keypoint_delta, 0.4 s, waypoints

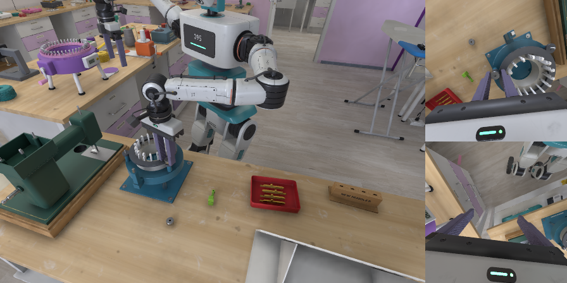R -447 382 1062, 0 100 0, 66 0 -75, 128. L -144 523 535, 0 100 0, -83 0 56, 31. Base. Camera 685, 1 64 77, 100 -2 0

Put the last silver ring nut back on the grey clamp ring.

R500500500 L500491500504500497496500503 B500500500
